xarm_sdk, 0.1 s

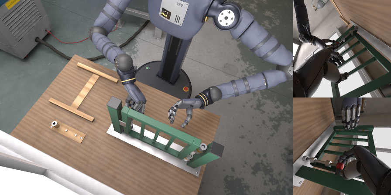R 579 84 179, 73 8 -68, -9 100 3, 18, tips 15 27 125, 24 60 126, 6 61 125, -10 43 56, -22 42 51. L 497 270 168, 99 14 0, -14 99 3, 34, tips 15 -22 124, 21 -71 126, 4 -71 125, -13 -72 122, -28 -74 109. Base. Camera 833 261 966, -41 -19 -89, -53 85 6
right.set_servo_cartesian([578.5, 84.1, 178.7, 177.7, 47.4, -176.6])
right.set_gripper_position(164)
right.move_thumb(15.1, 27.0, 124.6)
right.move_index(23.6, 59.8, 126.1)
right.move_middle(6.1, 61.2, 125.4)
right.move_ring(-9.9, 43.0, 55.7)
right.move_little(-21.7, 41.7, 51.0)
left.set_servo_cartesian([496.9, 270.0, 168.1, 81.4, 88.5, 89.6])
left.set_gripper_position(298)
left.move_thumb(14.9, -22.4, 124.4)
left.move_index(21.0, -71.2, 125.8)
left.move_middle(3.7, -71.0, 125.5)
left.move_ring(-12.7, -71.8, 121.7)
left.move_little(-27.8, -73.8, 109.3)
base.move(0.0, 0.0, 0.0)

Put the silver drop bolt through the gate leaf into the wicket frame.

right.set_servo_cartesian([578.4, 84.1, 176.5, 177.8, 47.4, -176.6])
right.set_gripper_position(36)
right.move_thumb(17.1, 45.7, 119.5)
right.move_index(22.6, 50.3, 122.7)
right.move_middle(5.4, 54.0, 122.1)
right.move_ring(-9.9, 43.2, 55.3)
right.move_little(-21.1, 41.0, 51.3)
left.set_servo_cartesian([497.0, 270.0, 168.0, 81.5, 88.5, 89.7])
left.set_gripper_position(297)
left.move_thumb(15.0, -22.5, 124.4)
left.move_index(21.0, -71.3, 125.8)
left.move_middle(3.6, -71.1, 125.4)
left.move_ring(-12.7, -72.1, 121.6)
left.move_little(-27.8, -74.0, 109.3)
